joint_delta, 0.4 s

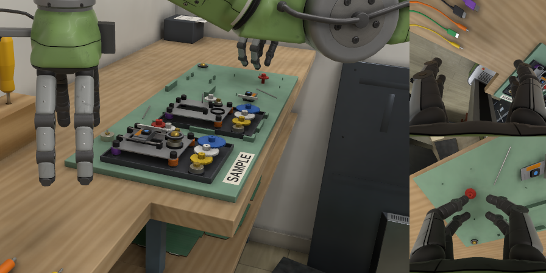R joints 24 -14 53 77 114 156 15, 433 -349 71, 0 0 -100, 26 97 1, 31, tips 18 -24 147, 18 23 147, -18 23 146, -18 -23 147. L joints 30 -18 84 49 115 154 -155, 434 403 143, 0 0 -100, 51 -86 0, 126, tips 18 74 147, 18 -74 147, -18 -74 147, -18 74 147. Torso joints 747. Base. Camera 121 814 374, 32 -86 -40, -92 -38 6

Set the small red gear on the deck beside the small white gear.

R523525449512535456514501t500500500i500500500m500500500r500500500 B500500500
